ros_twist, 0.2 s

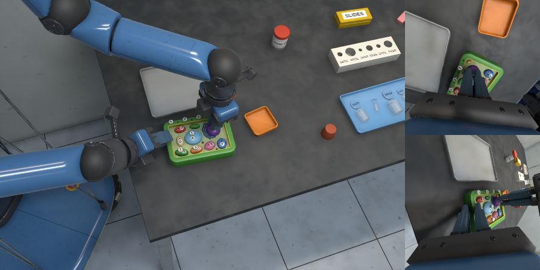R 442 170 37, 35 69 -63, 58 36 73, 16. L 546 246 56, 0 0 -100, 72 -69 0, 8. Camera 651 -261 1004, -12 44 -89, 94 32 4

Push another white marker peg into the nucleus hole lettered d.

right_twist: {linear: {x: 0.000, y: 0.000, z: 0.000}, angular: {x: 0.00, y: 0.00, z: 0.00}}
right_gripper: {position: 0.014}
left_twist: {linear: {x: 0.000, y: 0.000, z: 0.002}, angular: {x: 0.00, y: 0.00, z: 0.00}}
left_gripper: {position: 0.023}
